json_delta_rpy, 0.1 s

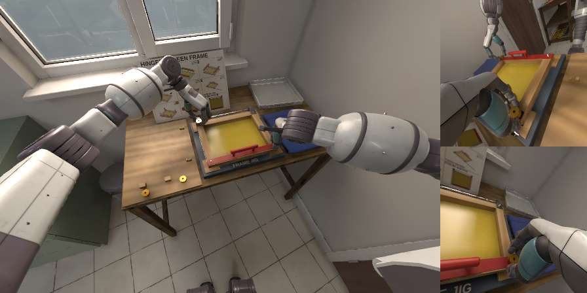R 584 -305 80, -1 0 -100, 91 -42 -1, 23, tips 21 37 153, 34 80 154, 9 80 154. L 770 15 78, 1 -1 -100, 44 90 0, 22, tips 21 -36 153, 34 -80 155, 8 -76 154. Base. Head -8 54. Camera 187 -11 641, 59 -8 -81, -13 -99 0

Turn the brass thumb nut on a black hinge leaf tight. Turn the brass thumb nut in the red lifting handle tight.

{"right": {"position": {"x": 0.0, "y": -0.5, "z": 0.0}, "rotation": {"roll": 0.1, "pitch": 0.1, "yaw": 9.7}, "grip": 0.23, "thumb": {"thumb_x": 0.5, "thumb_y": -3.6, "thumb_z": 0.2}, "index": {"index_x": -0.2, "index_y": 2.1, "index_z": 0.0}, "middle": {"middle_x": 0.0, "middle_y": 2.7, "middle_z": 0.0}}, "left": {"position": {"x": 0.1, "y": 0.5, "z": 0.1}, "rotation": {"roll": -0.2, "pitch": 0.1, "yaw": 9.6}, "grip": 0.24, "thumb": {"thumb_x": 0.0, "thumb_y": 2.7, "thumb_z": 0.0}, "index": {"index_x": 0.0, "index_y": -2.8, "index_z": 0.0}, "middle": {"middle_x": 0.0, "middle_y": -3.4, "middle_z": 0.0}}}
